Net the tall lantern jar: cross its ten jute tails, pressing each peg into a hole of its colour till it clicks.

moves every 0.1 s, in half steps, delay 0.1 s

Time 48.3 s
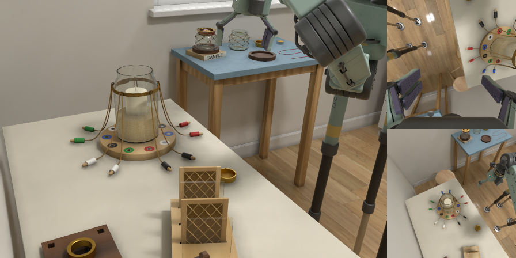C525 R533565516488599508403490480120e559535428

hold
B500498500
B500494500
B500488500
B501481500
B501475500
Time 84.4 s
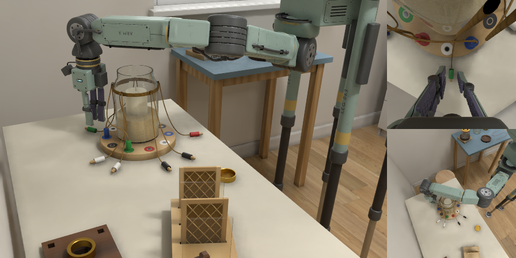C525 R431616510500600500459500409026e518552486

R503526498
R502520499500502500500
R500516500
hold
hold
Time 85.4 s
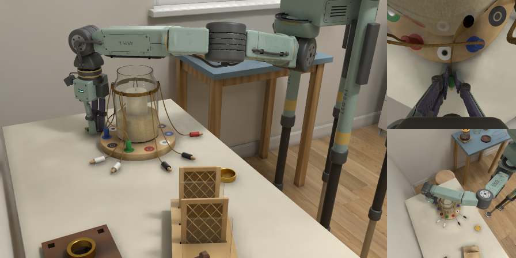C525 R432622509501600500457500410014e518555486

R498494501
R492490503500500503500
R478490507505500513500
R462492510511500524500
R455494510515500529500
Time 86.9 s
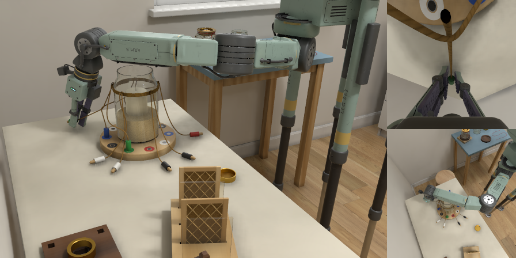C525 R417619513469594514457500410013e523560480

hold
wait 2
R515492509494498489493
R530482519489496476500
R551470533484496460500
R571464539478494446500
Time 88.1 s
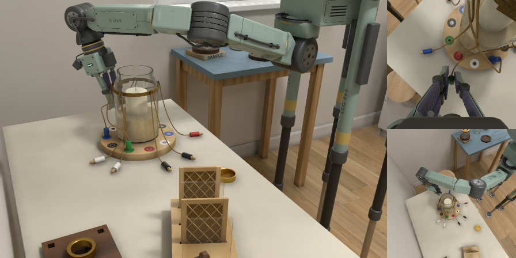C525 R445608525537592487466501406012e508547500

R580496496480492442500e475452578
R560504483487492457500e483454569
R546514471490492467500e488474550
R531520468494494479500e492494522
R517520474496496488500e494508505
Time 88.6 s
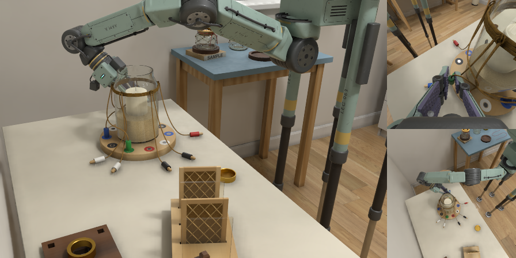C525 R463609521573565480473500404012e502539517

R506512485e497506500
R502506493
hold
hold
hold
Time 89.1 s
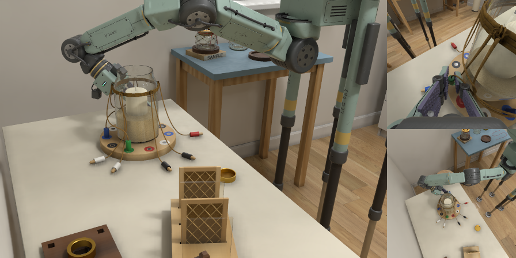C525 R464611519574564480474500403012e502540517

R505504496503500498500
R511508491505500496500
R513512490e508508478
R511510494e507510477
R504510499
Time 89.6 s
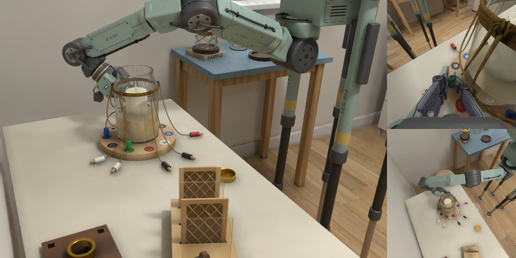C525 R466613518575563481474502403012e502540514

R498510501
R496512501
R497514500501502502500e499510493
R498514501501506502500e500512490
R498516501501510502500e499510493
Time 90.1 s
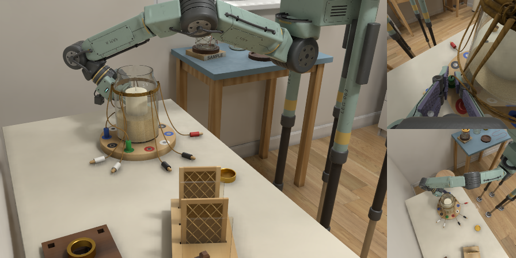C525 R466615518575563481473502404012e502543512

R498516501501512502500
R498518501501514502500
R498518501501514502500
R498518501501512502500
hold
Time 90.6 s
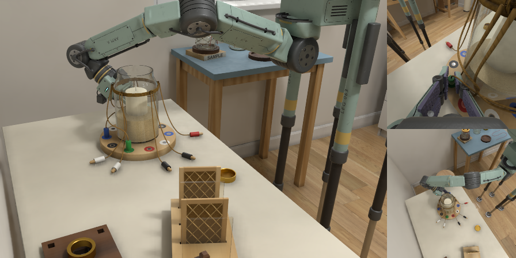C525 R466615518573563473463502407012e502543512

R500518500501504502500
hold
hold
R500510500
R500504500501502502510
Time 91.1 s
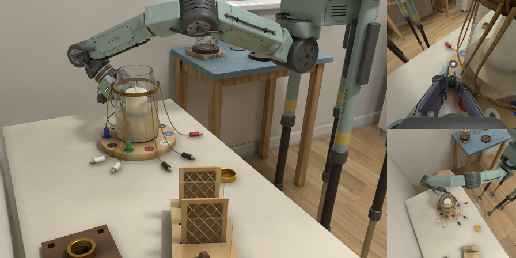C525 R466615518573563471461502408012e502543513

R500502500501502502506
hold
hold
R500502500
R500498500
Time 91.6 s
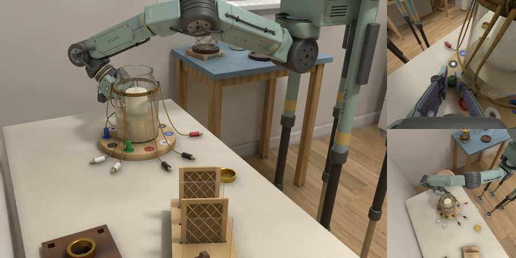C525 R466615518572563471461503408017e502542512

R498494501500500500491
R498494501500500500491
R500498500501500502492
R500498500
R500498500500500500500
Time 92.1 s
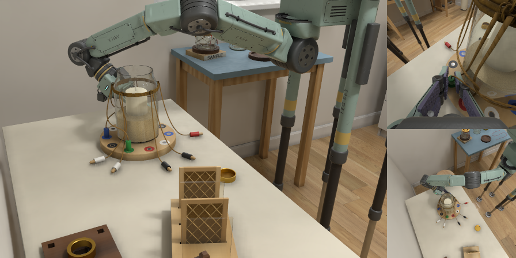C525 R466614518571564471461503408013e503542512

hold
R498500501500498500500
R498504501500488500500
R500508500500478500500e496510498
R500510500500472500500e497508500
R500510500500474500500e497506500
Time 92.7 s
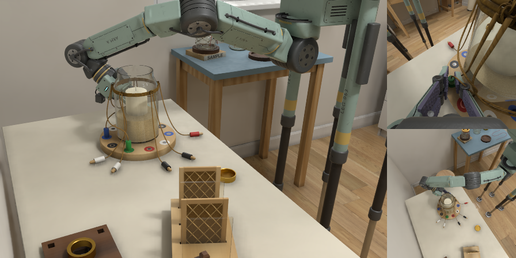C525 R466614518574563479470503405012e502543512

R500510500500494500500
R500510500500516500500e500500500
R501510502500528503500e502496499
R500510503501526502500e502498499
R500508500501506502500
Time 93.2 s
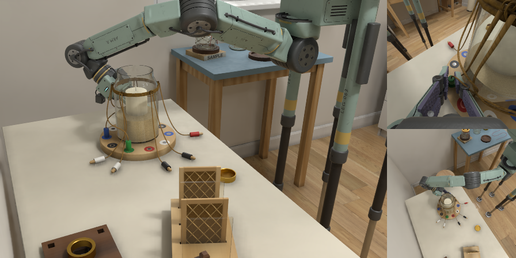C525 R466615518573563474465502406012e502543512

R500508500503484500500
R499508498501472502500e499506496
R500508500500474500500e498504501
R500508500500496500500
R500510500500516500500
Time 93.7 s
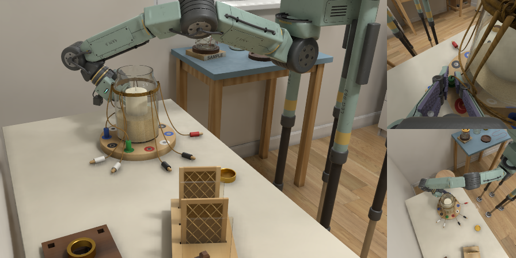C525 R466615518576563485478503402012e502544512

R500510503501526502500e502498499
R500510503501528502500e502498496
R498508501501518502500
R500508500
hold
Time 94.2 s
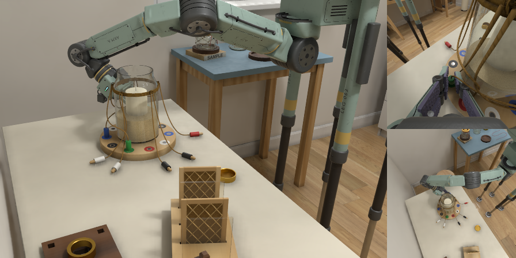C525 R466615518572563471461502408012e502543512

hold
R500506500
R500502500501500502510
R500502500500500500505
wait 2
R497498502
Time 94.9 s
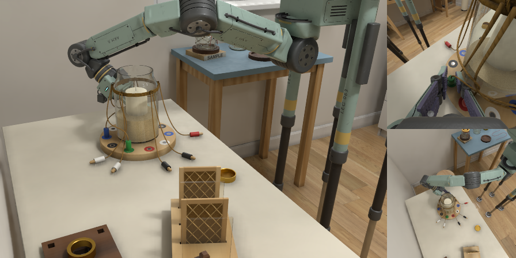C525 R466615518572563471461502408018e502543512

R485490507e493494521
R471480512501500502500e488486540
R456472525505500509500e486488544
R446472535506500518500e489494531
R456482547508502524500e501494507
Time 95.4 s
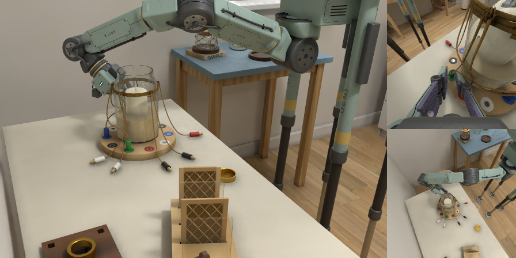C525 R460611521570565472461503408018e500541519

R465488553511502530508e511492481
R454488529515510539500e522492460
R432484495520516545500e530486454
R418486457520512545500
R413490431519500541500
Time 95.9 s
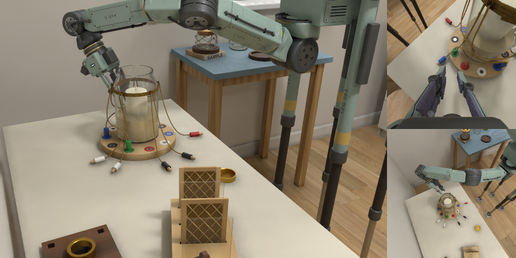C525 R445607528542588478453501412026e504538512

R420498408513474533500
R437502397508448524500
R458506391505432519500
R477508396502426516500
R496508394500424516500
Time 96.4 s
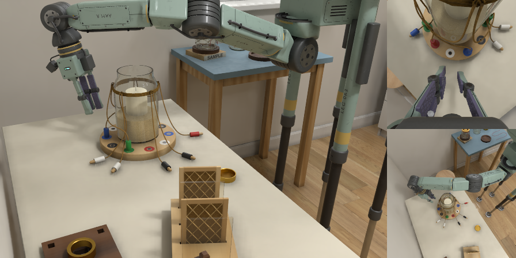C525 R429606506525597496481500402026e504545507

R510510396498426514500
R531512394495430517500e563490425
R546516400492438519500e589486410
R560522418491452517500e602486410
R562528444491468515500e602494423
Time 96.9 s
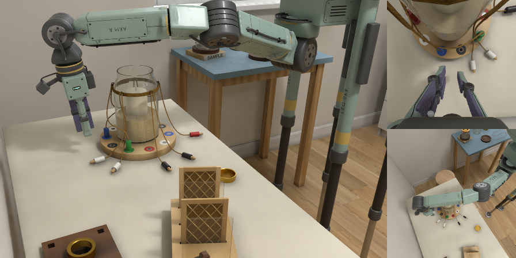C525 R435609477508600504548500412026e523545486

R552526472493482511500e581504442
R537520486495490509500e558510457
R518510494e530508479
R506504498
hold
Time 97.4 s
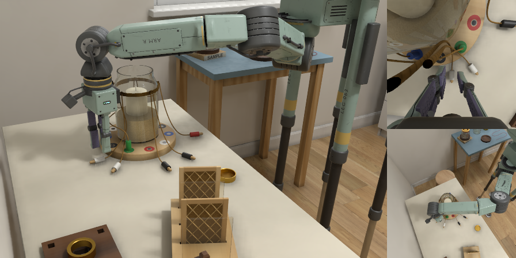C525 R445614471499600500559500419026e536546477

hold
R498500501500484500500
R497502500502472499500
R496512498502472499500
R495524497500480500500
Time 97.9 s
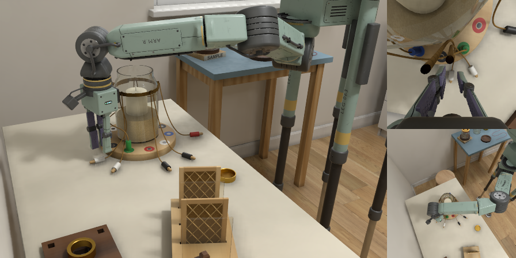C525 R445615471500600500570500429026e535546478

R496530498500488500500
R498530501500492500500
R500522503
R504512505
R502504503
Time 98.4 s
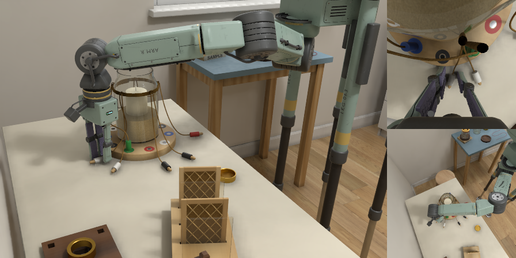C525 R445621471500600500575500433026e534548477

hold
hold
R500500500500500500487
hold
hold
hold
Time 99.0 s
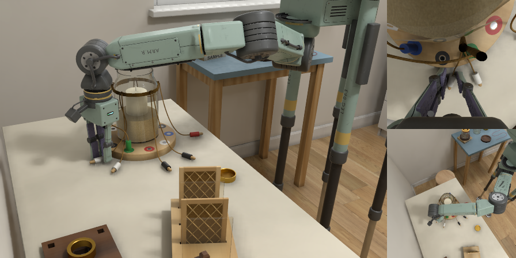C525 R445622472500600500575500433019e534548477

hold
hold
R499498498
R498494497
R486490488494504505500
R467488477484510515500
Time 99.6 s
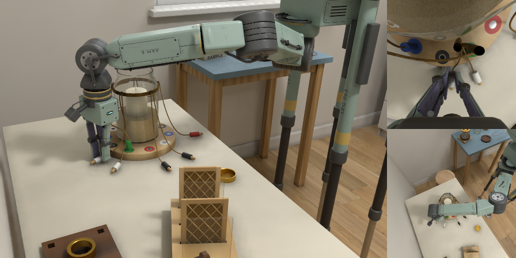C525 R444621471500600500574500433014e534548477

R454490470477514523500
R451494467477516526500
R458496472480514523500
R472498481485510517500
R483500488490506510500
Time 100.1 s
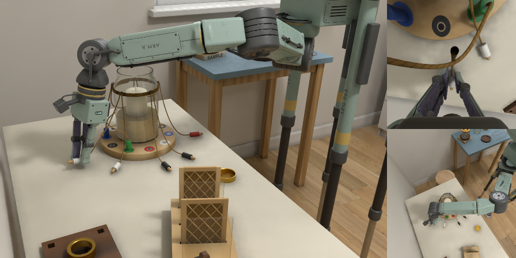C525 R433619464480597483566501425014e535546477

R488502491493504508500
R489502493495504507500
R492500493495502507500e503506495
R493500495495502504500e503508495
Re502508496
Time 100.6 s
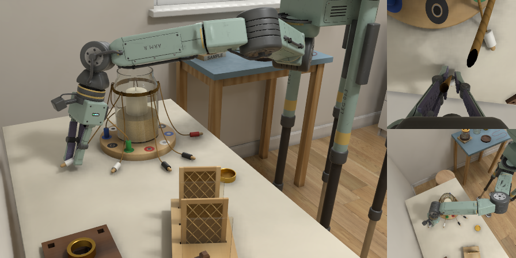C525 R431619462474594479564500423014e536546477

hold
R500500500
hold
hold
R501494507505510493493
R501486517510522487500
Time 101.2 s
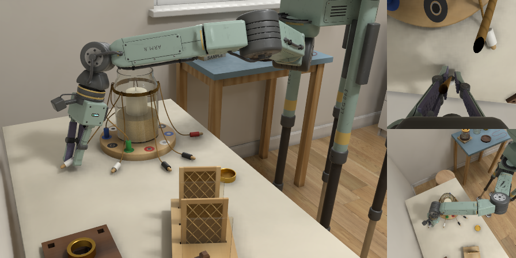C525 R430619462474594479563500422013e536548476

R501480527514536479500
R501474534515548470500
R502474542516558462500
R500472546514564459500
R498474550507568457500
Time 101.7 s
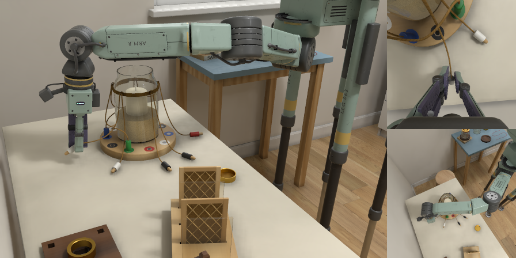C525 R431613470494600498527500404012e527551480

R497478548500568457500
R497480551495570458500
R498482552491570459500
R501482553486570463500
R503484553481570466500
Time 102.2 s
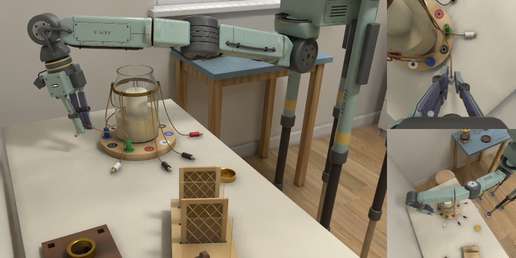C525 R430607483528595490466500406012e503556502

R505488555478572469500
R509492557475574471500
R512496554474574477500
R516498553475572481500
R521500550473570485500
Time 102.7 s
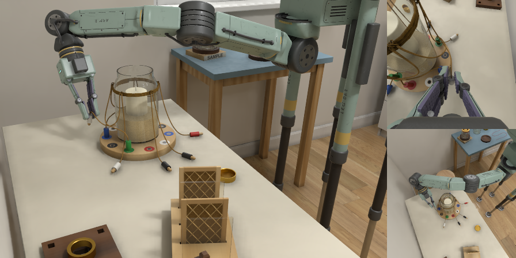C525 R432605497531581449415499447012e501549510

R525504552473574488500
R532506544475568494500
R536510533480558498500e537470469
R536516523486548498500e533486464
R531520514490536500500e526502465
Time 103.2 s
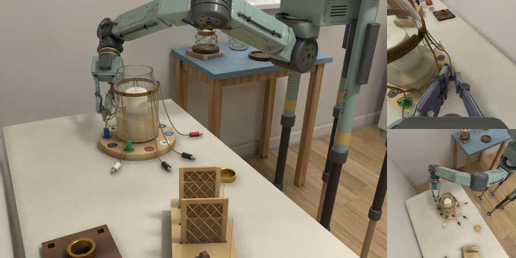C525 R440606508496565424400499505012e510537505

R523518507493526501500e519508470
R517514505496518501500e513512475
R510508503e506508485
hold
hold
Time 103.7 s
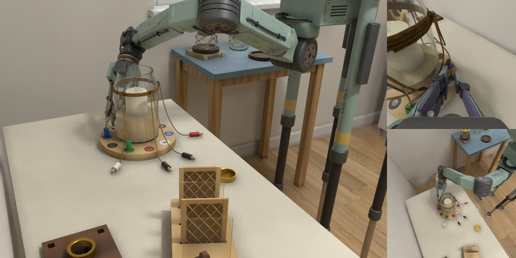C525 R445610510482561423403500523012e515538498

R500500500499500498500
hold
hold
R499504493499500498500
R500508487499500496500
R500510484
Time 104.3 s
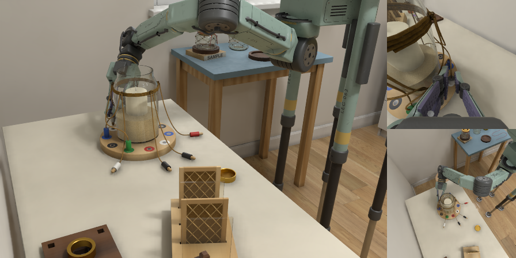C525 R445610509483560422403501522012e514538498

R500510487
R501510494
R500512503
R501512504
R500514503500502500500
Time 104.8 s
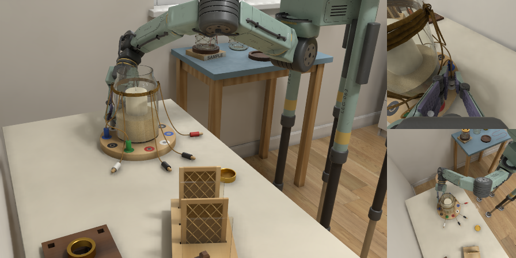C525 R445612507483560422403502522012e514539497

R501518502502506499500
R498520501502510499500
R500518500502514499500e510510484
R500518500503514498500e513516477
R500520500503514498500e513520475
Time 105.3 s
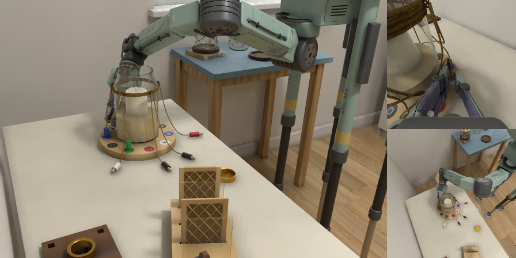C525 R445613507478559422404502528012e515540496

R500518500503512498500e510518477
Re508514484
hold
hold
hold
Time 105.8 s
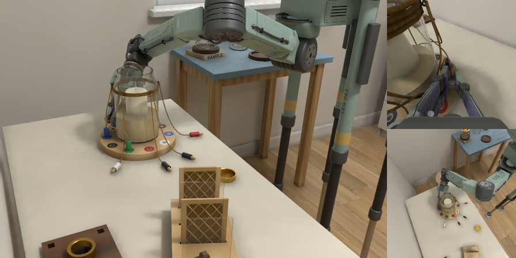C525 R445614507473559424406502535012e517542493

R498514501504490499500
R498512501504478499500
R498512501503472498500
R498512501502474499500
R498512501503494500500
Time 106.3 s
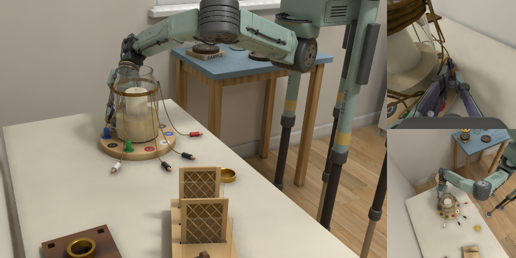C525 R445614507485560421402503520012e512545496

R500512500503516500500
R501512502503528500500
R501510502502528499500
R500510500502508499500
R498510501503484498500
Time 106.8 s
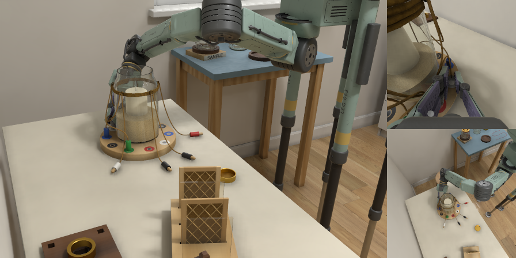C525 R445614507475559423405502532012e516542493

R498510501503472498500
R498510501502476499500
R498510501503496500500
R500512500503516500500
R501512502503526500500
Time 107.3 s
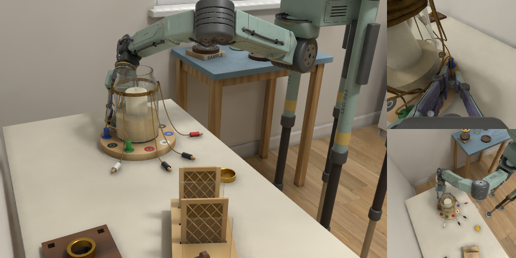C525 R445614507485560421402502521012e514544495

R501512502502528499500
R500510500502518499500
R500510500
hold
hold
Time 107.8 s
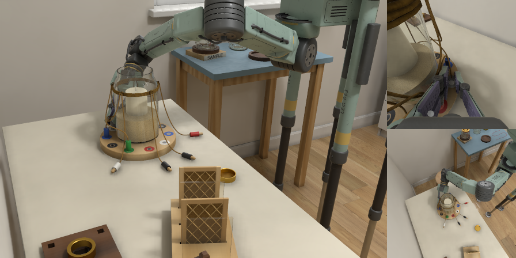C525 R445615507473559424406502535012e517542493

R500506500
R500504500502502499510
R500502500502502499505
R500502500502500499500
hold
R500498503
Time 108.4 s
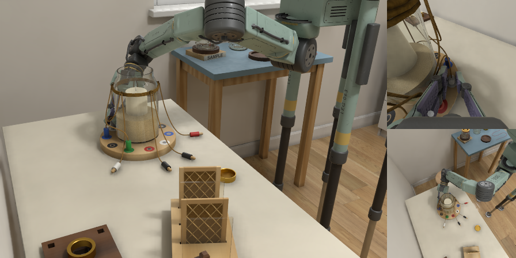C525 R445615507473560425407502536018e518542492

R502490509
R505480516502500499500
R508468527508500497500
R506460531515496496500e507488499
R490468520525480493500e494508499
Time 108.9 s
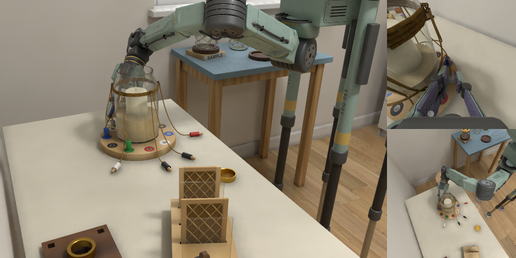C525 R446610512474563427407502536018e518540493

R471484508537460492509
R456494499542444492500
R455496492540436496500
R456496486538432503500
R458496479535430509500
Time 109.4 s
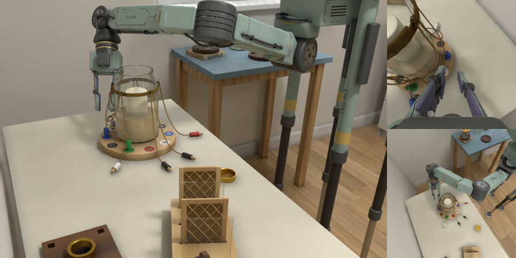C525 R437606512507587451401501487027e510548497

R462498471529430511500
R466498466525426513500
R472500461522426516500
R480498455518426516500
R487500444512426516500
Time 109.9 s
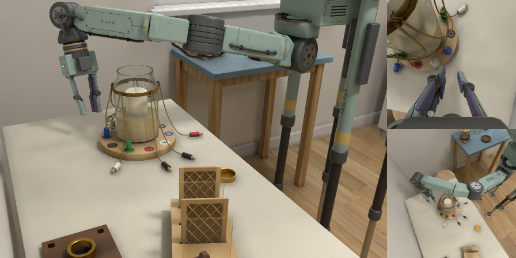C525 R429605503519597482430501429027e506555499

R492500438507426515500
R500502429505424513500
R510502426504424515500
R521502420503422513500
R531500420500422513500
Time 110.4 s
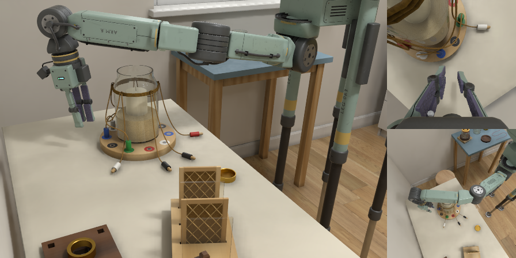C525 R429606487513599498484500401027e509557494

R541502422499422511500
R552502427497422510500
R561502435496420508500
R568502441496420508500
R577504452495422507500
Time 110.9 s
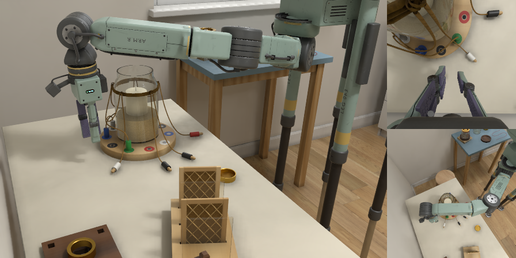C525 R444606467503600502558500418027e531555476

R582506462495420504500
R583506476497420502500
R582506484498420501500
R579506494498420501500
R574508503500422500500
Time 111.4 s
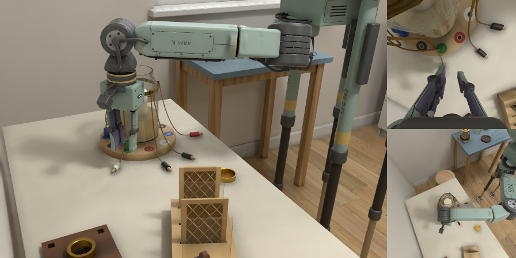C525 R463608461499600499595500470027e551551469

R568514513502422499500
R562520515502422499500e558486496
R555522518500428497500e549492497
R542520518502442499500e538508493
R530518515502456499500e525522490
